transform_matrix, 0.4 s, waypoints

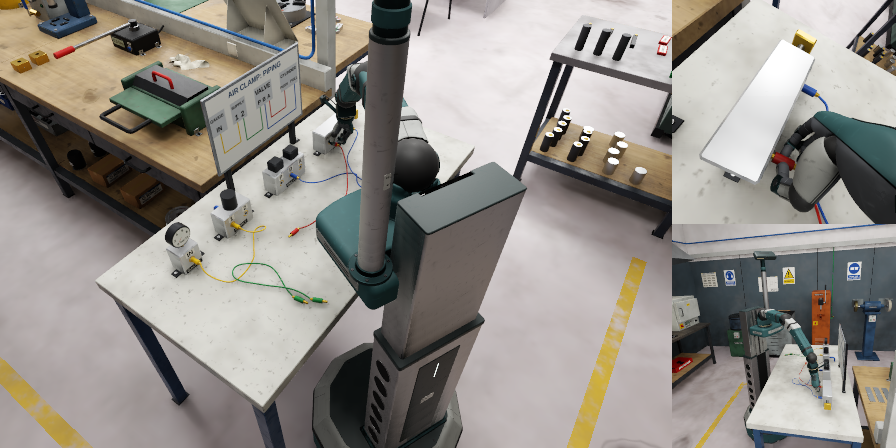R 703 -177 36, 3 54 -84, 26 -82 -52, 1, tips 15 35 106, 19 56 108, 6 45 62. Base. Camera -534 521 1105, 60 -34 -72, -50 -87 0
matrix: 0.966 0.255 0.035 0.703 0.197 -0.818 0.541 -0.177 0.166 -0.516 -0.840 0.036; gripper: 0.001; thumb: 0.015 0.035 0.106; index: 0.019 0.056 0.108; middle: 0.006 0.045 0.062
base: 0.000 0.000 0.000

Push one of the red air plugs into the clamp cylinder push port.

matrix: 0.990 0.140 0.018 0.715 0.104 -0.811 0.575 -0.171 0.095 -0.568 -0.818 0.037; gripper: 0.000; thumb: 0.020 0.054 0.094; index: 0.023 0.037 0.094
